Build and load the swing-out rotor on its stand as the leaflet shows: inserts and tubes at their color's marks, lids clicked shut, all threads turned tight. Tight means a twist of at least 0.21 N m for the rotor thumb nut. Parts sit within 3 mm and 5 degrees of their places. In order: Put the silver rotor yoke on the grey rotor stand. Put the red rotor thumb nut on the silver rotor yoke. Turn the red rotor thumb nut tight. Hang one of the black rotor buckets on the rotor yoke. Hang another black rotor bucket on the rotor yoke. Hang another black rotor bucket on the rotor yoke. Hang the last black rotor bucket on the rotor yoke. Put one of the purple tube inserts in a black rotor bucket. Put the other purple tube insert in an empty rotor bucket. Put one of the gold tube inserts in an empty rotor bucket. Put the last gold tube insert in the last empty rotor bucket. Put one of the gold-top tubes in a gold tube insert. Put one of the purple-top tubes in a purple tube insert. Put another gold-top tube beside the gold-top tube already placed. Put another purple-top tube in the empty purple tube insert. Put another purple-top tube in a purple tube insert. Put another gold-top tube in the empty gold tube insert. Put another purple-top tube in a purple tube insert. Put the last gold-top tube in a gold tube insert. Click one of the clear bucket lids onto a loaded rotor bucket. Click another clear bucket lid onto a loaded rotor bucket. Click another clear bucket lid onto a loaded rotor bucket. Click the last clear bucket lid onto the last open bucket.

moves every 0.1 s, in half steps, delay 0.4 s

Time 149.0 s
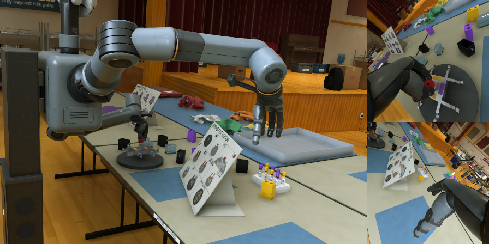C513 R562558486500600500544500590096t517487622i529606623m506607625r482607621e467503451 L458623674500600500480500402021t517472623i525435624m506434624r487458557e370604628

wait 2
L500504500502500499500
L500510500502500496500
L500516500
L500518500
L500516500
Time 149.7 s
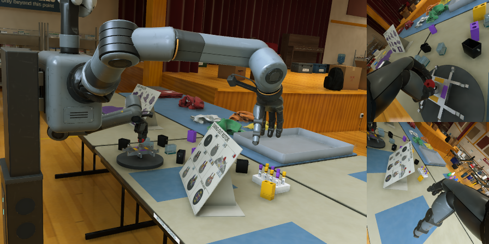C513 R562558485500600500544500590096t517487622i529606623m506607625r482607621e467503451 L458623677500600500482500402021t517472623i525435624m506434624r487458557e371604629

L500510500
L500506500
hold
hold
hold
